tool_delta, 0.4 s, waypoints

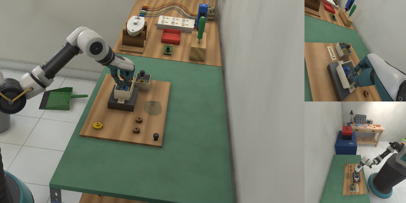R -45 699 1191, 10 99 5, 85 -11 52, 0, tips 16 39 124, 17 56 125, 7 45 63, -10 43 56, -22 41 51. Base. Camera 791, 5 54 84, 100 -9 0

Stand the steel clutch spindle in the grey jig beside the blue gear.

R500500501500500500504t500494500i500504500m500500500r501499500l501499501 B500500500
